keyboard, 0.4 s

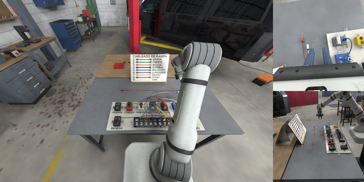R 410 522 603, 51 86 -4, -6 -1 -100, 24. Base. Head 0 46. Camera 1561, 0 72 70, 100 0 0

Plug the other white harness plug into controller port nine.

> d15 f84 w47 q2 l17
